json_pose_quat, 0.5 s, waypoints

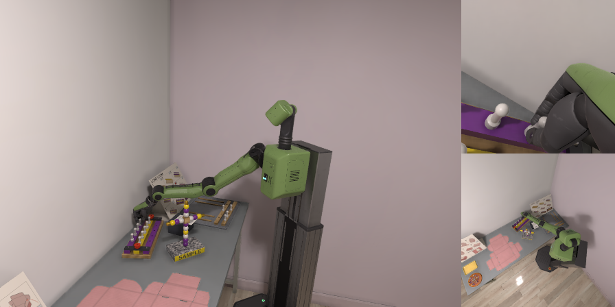R 658 -448 61, 3 -1 -100, 76 -65 2, 0, tips 16 37 124, 16 55 125, 7 46 62, -10 44 55. Base. Camera 892 1052 895, -45 -85 -26, -89 45 6
{"arm": {"position": [0.658, -0.448, 0.061], "rotation": [0.008, 0.907, 0.421, 0.010], "gripper": 0.000, "thumb": [0.016, 0.037, 0.124], "index": [0.016, 0.055, 0.125], "middle": [0.007, 0.046, 0.062], "ring": [-0.010, 0.044, 0.055]}, "base": [0.000, 0.000, 0.000]}

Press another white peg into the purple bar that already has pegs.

{"arm": {"position": [0.657, -0.447, 0.065], "rotation": [0.000, 0.907, 0.420, 0.002], "thumb": [0.015, 0.036, 0.124], "index": [0.016, 0.056, 0.124], "middle": [0.007, 0.045, 0.063]}}
